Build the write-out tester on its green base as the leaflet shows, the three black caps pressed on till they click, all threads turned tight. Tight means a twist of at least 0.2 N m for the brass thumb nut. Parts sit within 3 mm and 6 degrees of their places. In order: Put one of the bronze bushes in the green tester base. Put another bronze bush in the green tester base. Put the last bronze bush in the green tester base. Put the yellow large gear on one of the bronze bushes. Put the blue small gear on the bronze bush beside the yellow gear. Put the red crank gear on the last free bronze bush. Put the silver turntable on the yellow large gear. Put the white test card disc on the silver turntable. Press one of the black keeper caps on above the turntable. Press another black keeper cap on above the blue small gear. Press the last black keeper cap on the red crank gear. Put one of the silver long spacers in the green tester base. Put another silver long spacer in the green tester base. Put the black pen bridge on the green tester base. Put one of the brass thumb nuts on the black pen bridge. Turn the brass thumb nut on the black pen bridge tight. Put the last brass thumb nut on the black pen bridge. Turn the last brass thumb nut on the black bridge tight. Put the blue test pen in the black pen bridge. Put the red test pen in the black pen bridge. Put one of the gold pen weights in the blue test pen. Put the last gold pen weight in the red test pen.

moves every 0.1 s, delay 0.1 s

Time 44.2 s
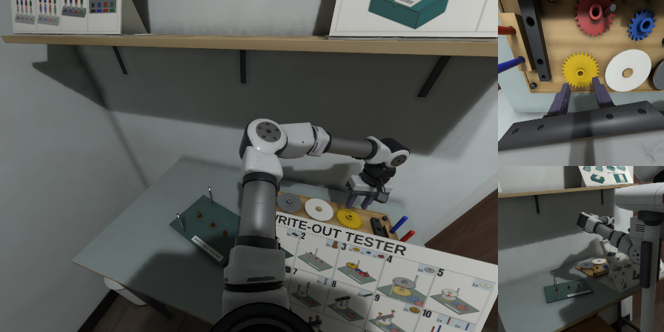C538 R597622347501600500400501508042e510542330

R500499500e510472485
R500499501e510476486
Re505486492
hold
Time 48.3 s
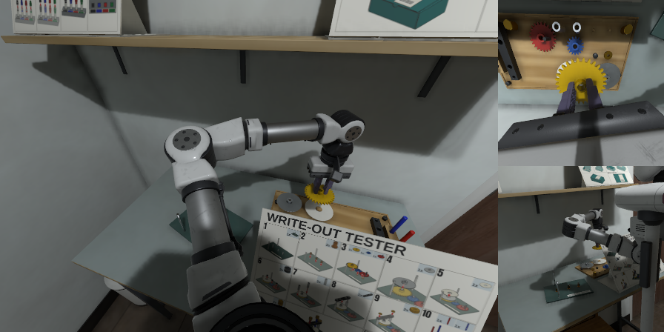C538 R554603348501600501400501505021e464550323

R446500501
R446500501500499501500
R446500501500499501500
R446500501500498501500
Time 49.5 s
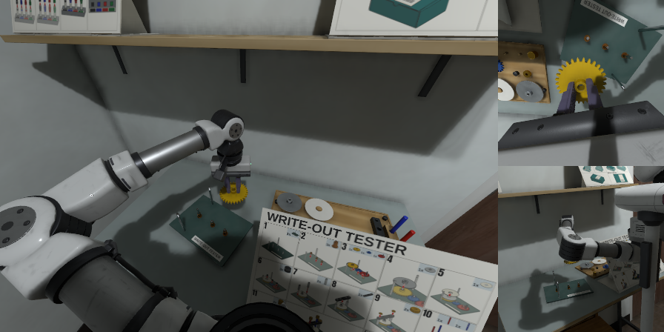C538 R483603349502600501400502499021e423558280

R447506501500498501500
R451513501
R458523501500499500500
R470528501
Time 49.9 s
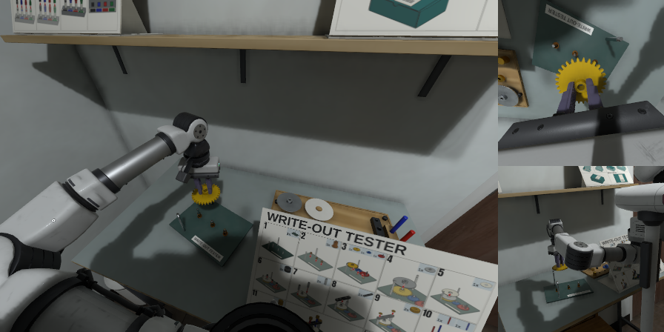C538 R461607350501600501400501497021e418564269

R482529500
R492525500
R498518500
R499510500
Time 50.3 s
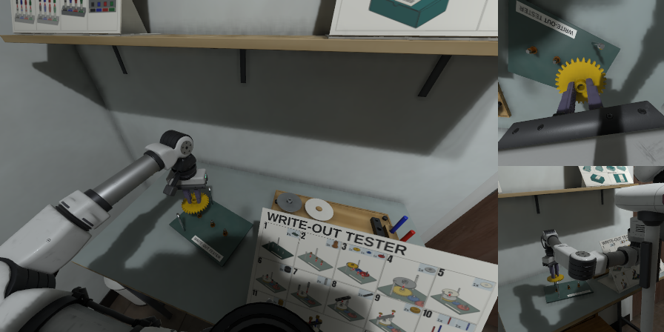C538 R454618350501600501400501496021e417569267

hold
hold
hold
R500500500
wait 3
R501506500500499500500
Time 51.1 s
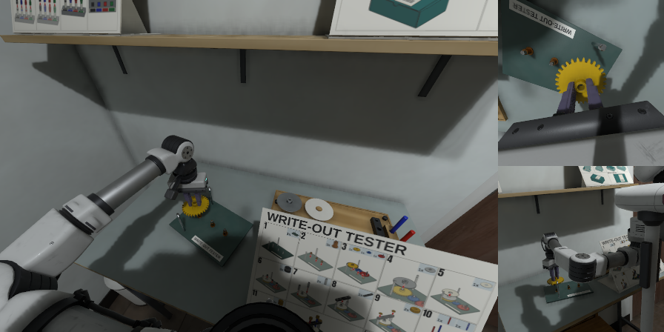C538 R454620350501600501400501496021e417570267

R502511500
R501512501
R500511501
R500513500
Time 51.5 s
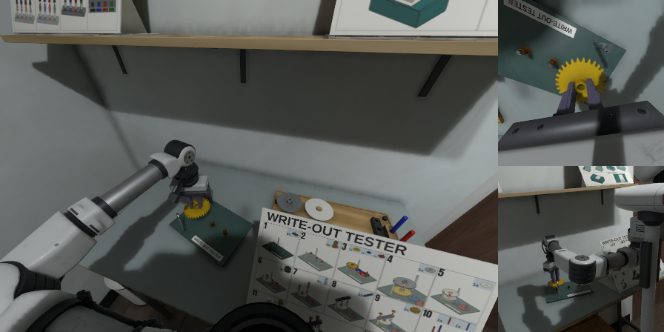C538 R454625350501600501400501495021e417572267

R500515500
R500515500
R500513500
R500513500
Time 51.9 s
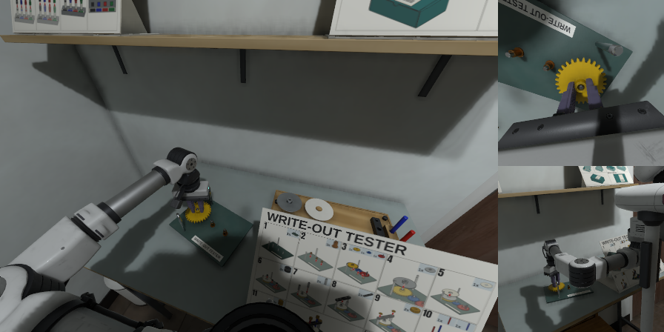C538 R455631350501600501400501495021e416575267

R500512500
R500510500
R500508500
hold
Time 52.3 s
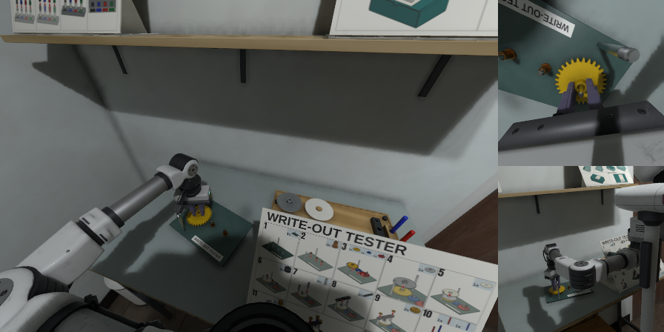C538 R455636350501600501400501495021e416578267

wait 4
R500501500500500500512
hold
hold
hold
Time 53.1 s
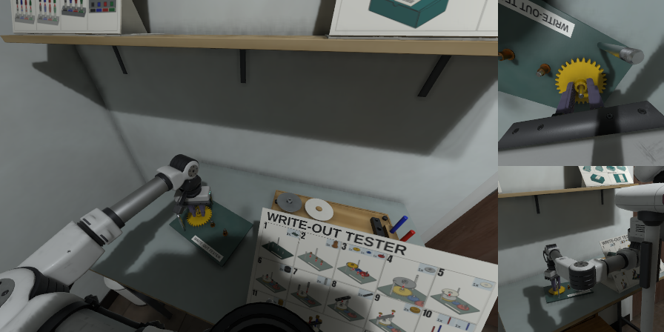C538 R455636350501600501400501495033e416578267

R500494500
R500483500
R500469500
R500456500
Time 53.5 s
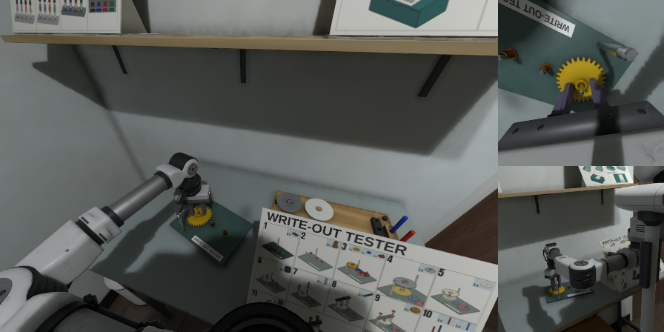C538 R455631350501600501400501495033e416574267

R507452499500499500510
R520457497
R534472495
R545492494499499500500
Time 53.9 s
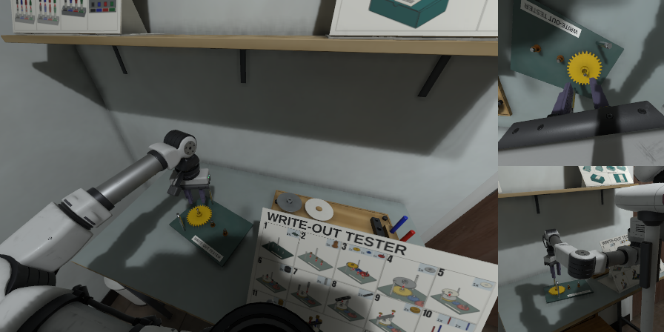C538 R460612349501600501400501494033e418564270

R550505493
R552509492500499500500
R553510491500499500500
R553510492500499499500
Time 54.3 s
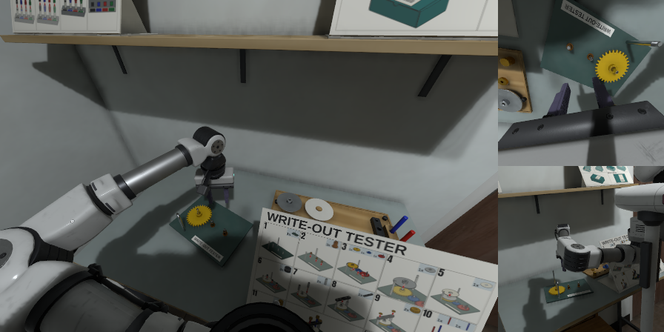C538 R482614346500600501400500493043e422563280

R552509492500498499500
R552509492
R552509492500499500500
R553509492
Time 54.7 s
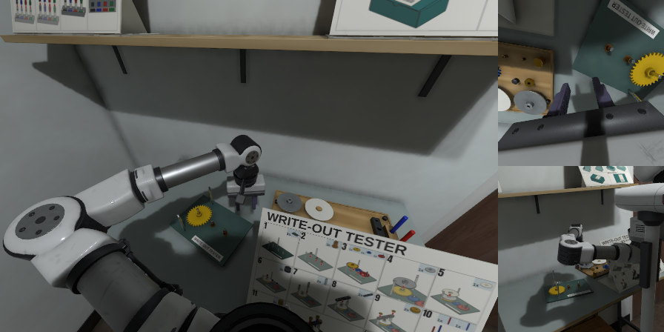C538 R505618342500600501400500491043e430562295

R553509492500499499500
R552509492500499499500
R552509492500499499500
R553509492500499500500
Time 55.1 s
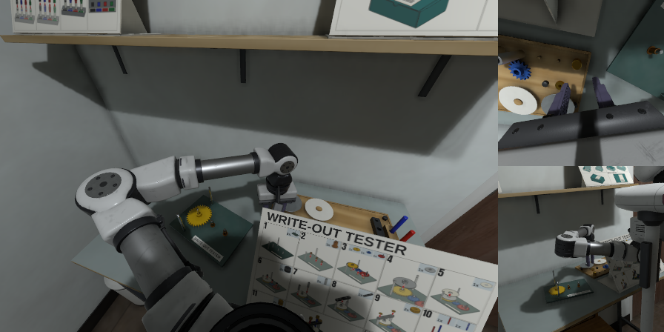C538 R528622338501600500401501489043e444561312

R551509492500499500500
R548508493500499499500
R542507494500499499500
R535506495500499499500
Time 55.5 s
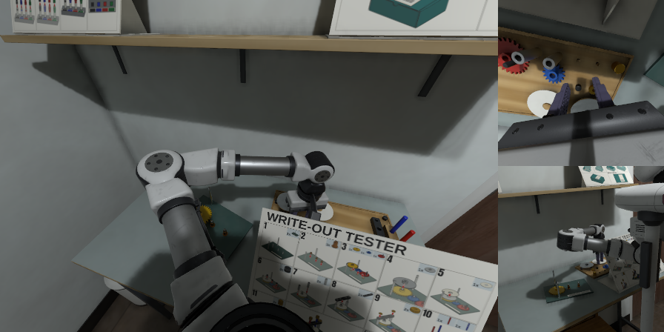C538 R550626335501600500401501487043e462561325

R526505495
R518503497
R510501498
R504501499
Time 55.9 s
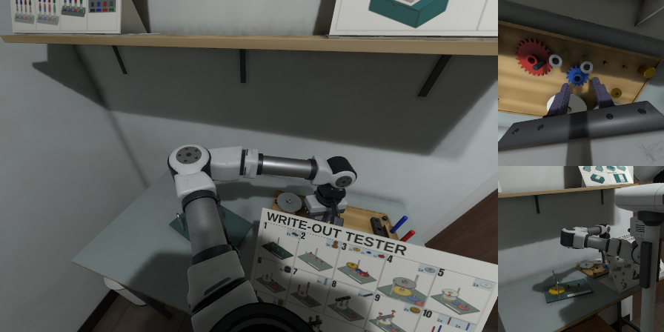C538 R560628333501600500401501487043e469562329

R501500500
hold
hold
hold
R500508501
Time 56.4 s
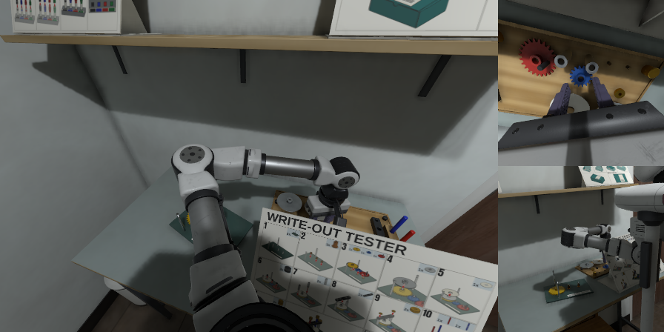C538 R561628333501600500401501487043e470562329

R500515502
R501517502
R501516501
R500513501
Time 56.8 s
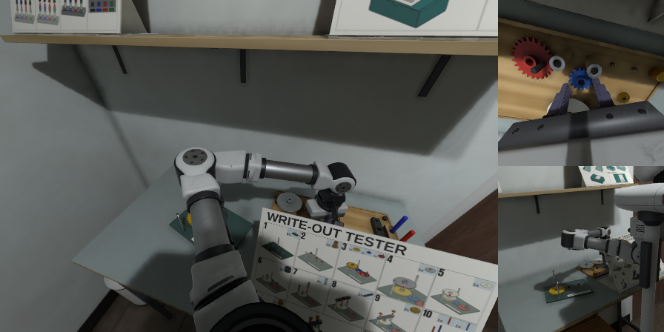C538 R561634334501600500401501487043e470565330

R500509500
R500505500
hold
hold
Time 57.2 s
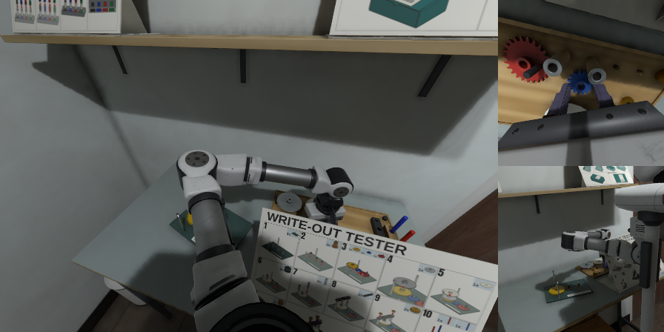C538 R561637334501600500401501487043e470566330

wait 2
R500500500500500500460
R500500500500500500460
R500500500500500500460
hold
R500500500500500500471
hold
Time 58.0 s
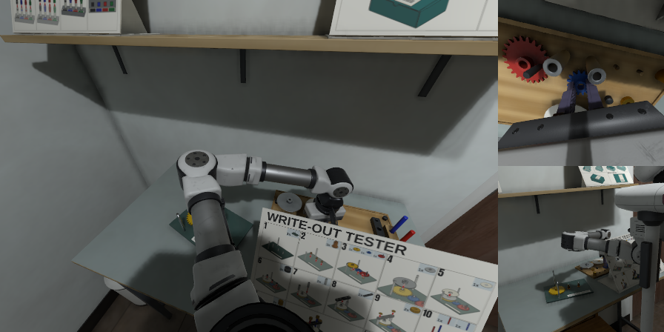C538 R561637334501600500401501487020e470566330

R499495500
R498486500
R489481504
R472482510
